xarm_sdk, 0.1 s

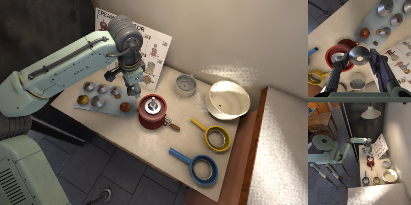R 678 198 208, 1 1 -100, 42 91 1, 56. Base. Camera 473 -26 690, 38 23 -90, 58 -81 4
arm.set_servo_cartesian([678.5, 197.9, 208.4, 179.3, 0.2, 155.1])
arm.set_gripper_position(396)
base.move(0.0, 0.0, 0.0)

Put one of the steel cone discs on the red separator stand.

arm.set_servo_cartesian([679.1, 150.4, 237.4, 179.7, 0.1, 155.1])
arm.set_gripper_position(358)
base.move(-0.2, 0.0, 0.0)
